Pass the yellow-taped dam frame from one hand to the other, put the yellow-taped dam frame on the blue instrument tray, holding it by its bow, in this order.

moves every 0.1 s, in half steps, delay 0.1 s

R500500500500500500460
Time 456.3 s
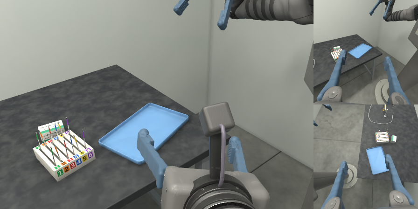C531 R523550434450577461427487567124e571561514 L507569335493529596598518502124e570607252

R486510498500500500460
R466524492497500500460
R439544486494500500500
R416562481493502502460
R402574478492502503460e485570469
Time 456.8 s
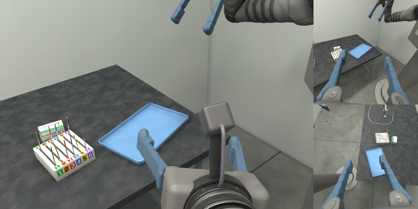C531 R515556432450576459427488568075e570566513 L507569335493529596598518502124e570607252

R392578477492502503460e482576464
R389580477490504504467
R388580476490504504500
R390582476492504503500
R389582475492502503500
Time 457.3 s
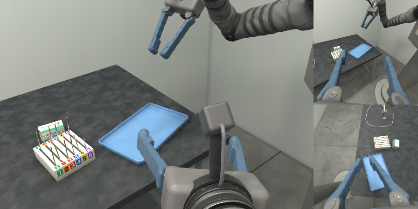C531 R494571427449573455428492569026e567578506 L508569335493529596598518502124e570607252

R388582476492502503500e477564445
R388580476490504504500
R389582477490504504500
R389582477492504503500
R389580477493504504500
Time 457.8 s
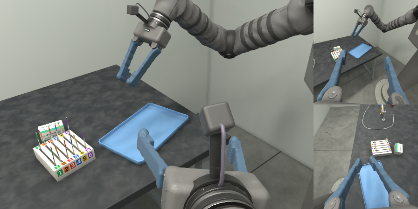C531 R468590422447569451429496571026e560592493 L507569335493529595598518502124e570607252

R388580476492504503500e467542430
R388580476490504504500e466540426
R388580476490504504500e463534423
R399574479493504504500e464524430
R415562482494504503500e467516439
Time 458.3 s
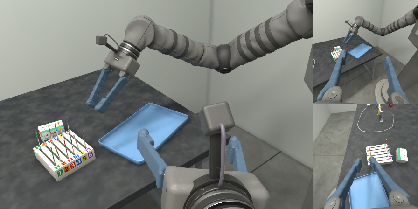C531 R445607417445565447430500572026e552599478 L507569335493529595598518502124e570607252

R440544487
R466524492497502503500
hold
hold
hold
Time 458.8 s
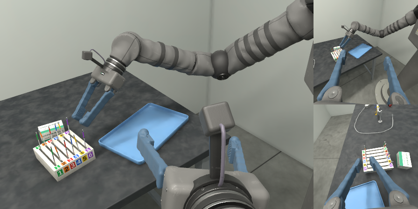C531 R438612415444563446431500572026e549600472 L507569335493529596598518502124e570607252

hold
R493516493
R485534486
R480550481
R478554479
R480552478
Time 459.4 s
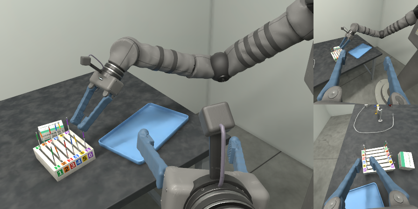C531 R435617413444563446431500572026e549601470 L507569335493529596598518502124e570607252

R483546481
R488534486
R493522493501500501500
hold
R499504499
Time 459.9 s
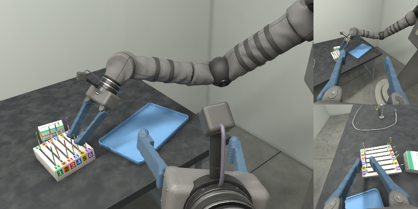C531 R432626410444563446431500572026e548603465 L507569335493529596598518502124e570607252

hold
R499500499500500500474
hold
hold
hold
hold
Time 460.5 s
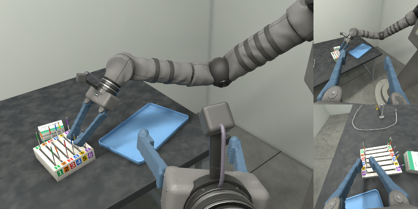C531 R432626410444563447431500572012e548603464 L507569335493529596598518502124e570607252

hold
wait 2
R500478500 L495506517496502507460
R499456499 L490512534493506516460
R499434499e483478506 L483518556488510527460
R497424497 L476524569485512533460
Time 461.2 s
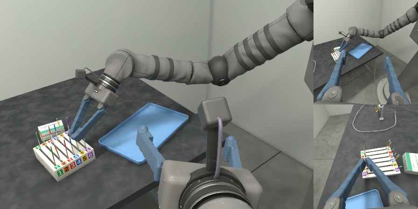C531 R432620409444563447431499572001e546601465 L506571340494532595597525498103e566606252

R499404499 L474526580483514536460
R500390500499502499500 L472528584483514539460
R509386508494508494500 L472528584481514540460e431488526
R520396516488518492500e490460540 L472528584481514540477
R530428523483528486500e510482542 L472528584481514540500
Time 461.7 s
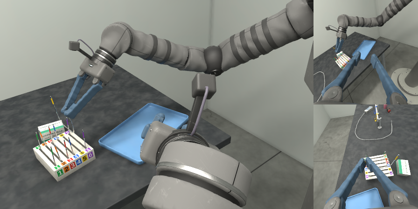C531 R433599410443563448434503575001e542593470 L500577357494542590585549483026e552603256

R538460530478534485500e525496546 L471528586481514540500
R540482530477536484500e534506543 L470528584483514541500
R542490531477538484500e536510540 L470528584483514541500
R542490531477538484500e535504542 L471528586483514541500
R540490533477538484500e534500543 L471528586481514540500
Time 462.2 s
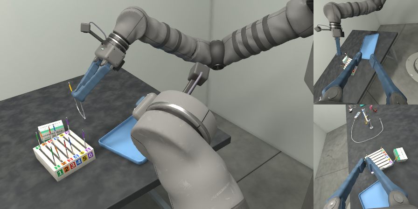C531 R441593417436562454458522588001e548593479 L494583375490551585565568467026e538601265

R540492533475538482500e532492547 L471528586481514540500
R542492534475538482500e532490544 L470528584481514540500
R542492534477538481500e530484547 L471528586481514540500
R543494533478538482500e528486540 L471528586481514540500
R540492533478538482500e526486536 L471528586481514540500
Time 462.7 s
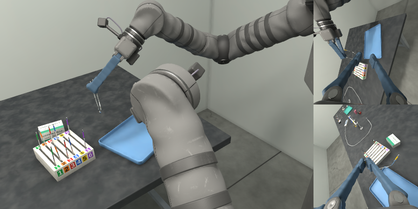C531 R449591423433563461485540591001e553592487 L489588391483558580542577452026e528598275

R542492531477538484500e526482539 L470528584481514540500
R540492533477538484500e525478540 L470526584483514541500
R542492534477538484500e525470543 L471528586483514541500
R543492533477538481500e522476535 L468534591484514537500
R540492533478536482500e521474533 L466542594485512533500
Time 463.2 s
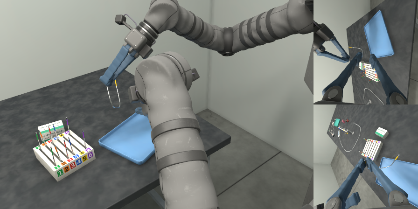C531 R458590430431565470515554583001e559588495 L482594409474562574513578439026e518594289

R536494529480532484500e518472531 L468546586489508523500
R529494525484526488500e515476525 L473544569495504514500
R519496515490518490500e509486514 L484532543
Re503494506 L491518521
R504500501 L496506507499500501500
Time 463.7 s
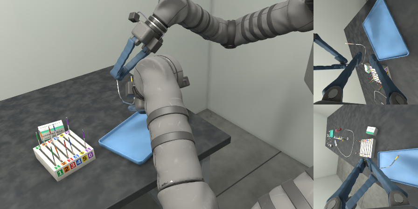C531 R464588435432569476536561570001e563583501 L477603424469563572500575434026e515595302

hold
L500500500500500500500
hold
L497504506
L493512516
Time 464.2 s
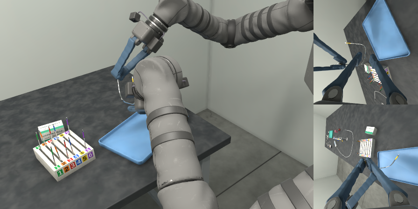C531 R464588435432569476537561570001e563583501 L476603425469563571499575434026e515595303

L491520527501500501500
L488526530
L487526531
L488524530501500501500
L491520524
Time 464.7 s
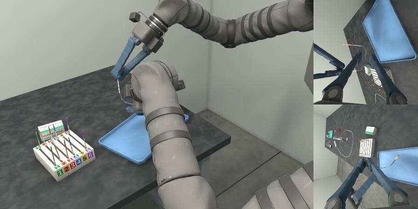C531 R464588435432569476537561570001e563583501 L474608431469562572499575434026e516597309

L493512516
L495506509
hold
hold
hold
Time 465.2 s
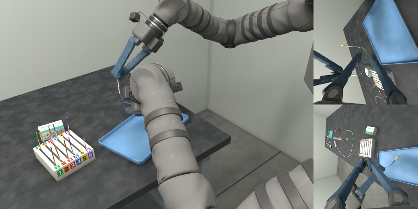C531 R464588435432569476537561570001e563583501 L473610433469562572499576435026e516597310

L500500500500500500474
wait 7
R500500500500500500512
hold
hold
hold
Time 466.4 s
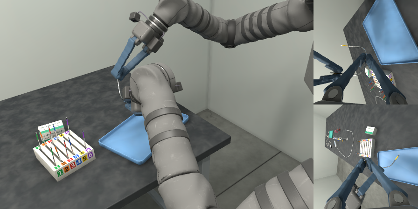C531 R464588435432569476537561570001e563583501 L473610433469562572499576435001e516597310

hold
hold
R509492503
R524474509
R543456522503498503500 L500500500505492491500
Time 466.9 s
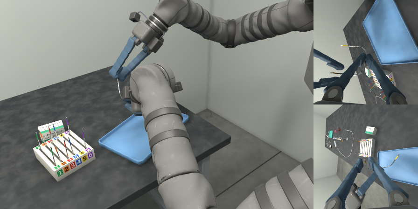C531 R465588435432569476537561570018e563583501 L473610433469562572499576435001e516597310

R559442537506492506500 L500500500511478474500e507510504
R558448549512482508522 L501500501520460453500e506510506
R543466560517474511500 L501500501529442431500e504506504
R526484563520468514500 L501502501536428416500e503504503
R514494563523466516500 L500502500540420406500e499498499
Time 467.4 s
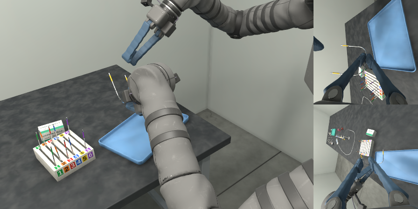C531 R475579443431567475529558576018e572576510 L473610433469562572528579445001e517599311

R510498559522468515500 L500500500539422410500e499498499
R508498552520472514500 L500500500535430420500e500500500
R505498538514480508500 L513514510527444431500e502504504
L536540526520462444500e515518517
R500500508503496503500 L558564541513476452500e532538530
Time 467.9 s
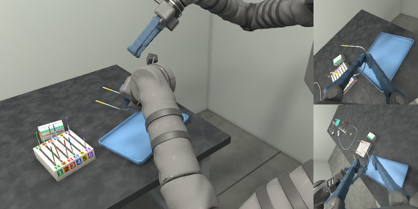C531 R477578455430565469505548588040e585572516 L473610433469562572587549495001e517599311

L569580549512484456500e545552540
L574582553510486457500e551554543
L574582553510486460500e542542534
L568574551509488462500e538534530
L558564541509490467500
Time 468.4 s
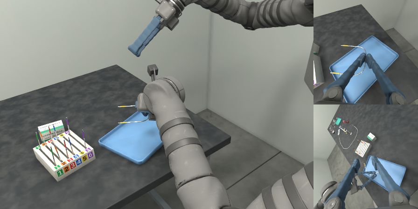C531 R477578456430564469503546589040e586572517 L487626443480564574598517512001e525608319

L543546530506494476500
L525526518
L510510507
hold
hold
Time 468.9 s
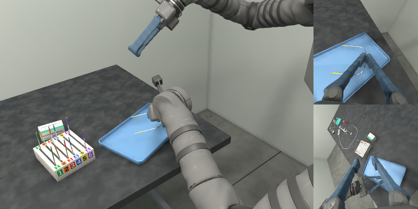C531 R477578456430564469503546588040e586572517 L495635449487564576599501517001e531612323

hold
L500514500
L500526500
L500536500
L500534500
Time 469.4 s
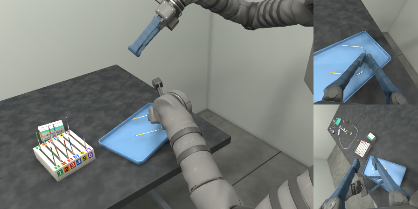C531 R477578456430564469503546588040e586572517 L495637449487564576599500517001e531613323

L500524500
L500516500499500499510
hold
hold
hold
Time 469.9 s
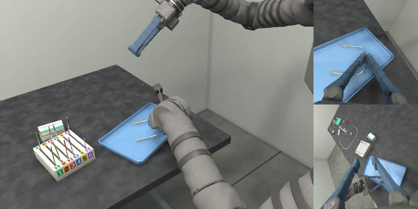C531 R477578456430564469503546588040e586572517 L495642449487564576599500517014e533614323

hold
hold
L500496500
L500480500
L500456494500500500534
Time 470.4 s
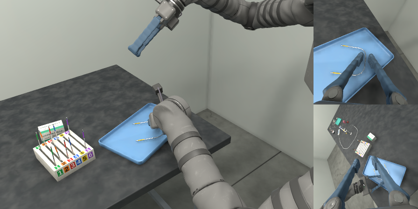C531 R477578456430564469503546588040e586572517 L495641449487564576599500517016e533614323

L502432480
L505416463
L509410447
L511414436
L511426439
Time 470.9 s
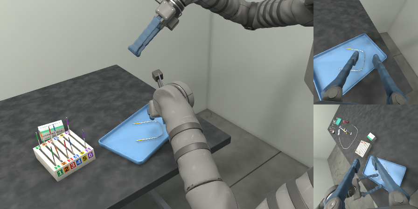C531 R477578456430564469503547588040e586572517 L496626443487564576599500517050e528610318

L511442447e488486458
L506464467e494494475
Le498498487
hold
L500498500500500500500
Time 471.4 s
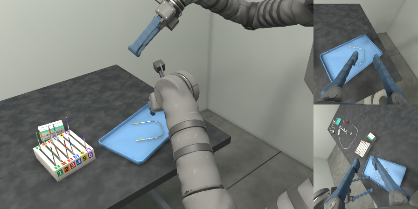C531 R477578456430564469503546588040e586572517 L498617434487564576599500517050e525607310

hold
hold
hold
hold
hold
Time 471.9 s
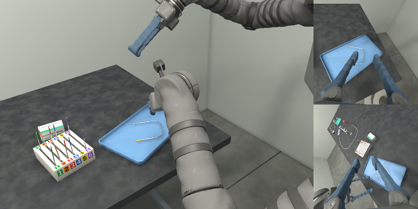C531 R477578456430564469503546588040e586572517 L498617434487564576599500517050e524607310

hold
hold
hold
hold
hold
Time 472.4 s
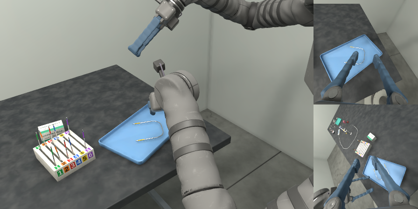C531 R477578456430564469503546588040e586572517 L498617434487564576599500517050e524607310

done
